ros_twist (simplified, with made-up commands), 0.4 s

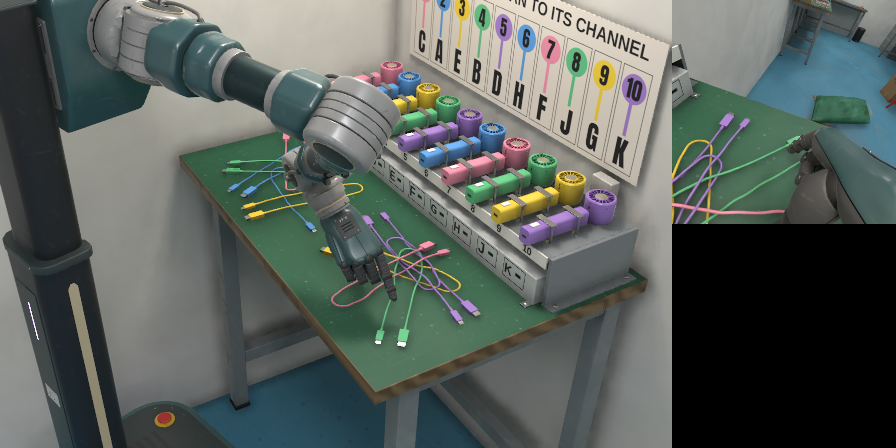R 293 -398 59, 34 -7 -94, -34 -94 -5, 72, tips 15 -12 123, 15 105 124, 7 44 74, -10 40 66, -21 39 60. Base. Camera -534 -1141 892, 58 60 -55, 71 -70 0

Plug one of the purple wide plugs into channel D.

twist: {linear: {x: 0.000, y: 0.000, z: 0.000}, angular: {x: 0.00, y: 0.00, z: 0.00}}
gripper: {position: 0.072}
thumb: {thumb_x: 0.000, thumb_y: 0.000, thumb_z: 0.000}
index: {index_x: 0.000, index_y: 0.000, index_z: 0.000}
middle: {middle_x: 0.000, middle_y: 0.000, middle_z: 0.000}
ring: {ring_x: 0.000, ring_y: 0.000, ring_z: 0.000}
little: {little_x: 0.000, little_y: 0.000, little_z: 0.000}
cmd_vel: {linear: {x: 0.057, y: 0.108}, angular: {z: 0.219}}
